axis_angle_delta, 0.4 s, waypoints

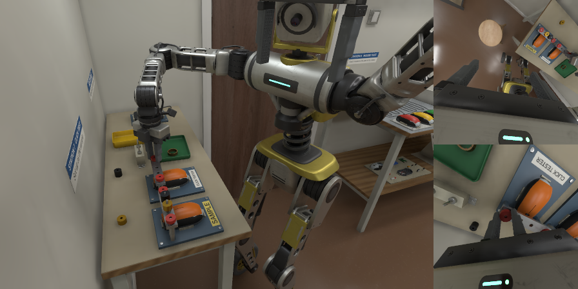R 405 -240 89, 1 0 -100, -37 93 0, 23. L 382 223 475, 0 0 -100, 0 -100 0, 110. Base. Camera 698 435 555, -55 -66 -51, -78 63 1

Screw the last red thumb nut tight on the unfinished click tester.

right position: -0.1 -0.1 0.1; rotation: 0.00 0.00 -1.00 55.1; gripper: 1.0
left position: 0.0 0.0 0.0
base: 0.0 0.0 0.0
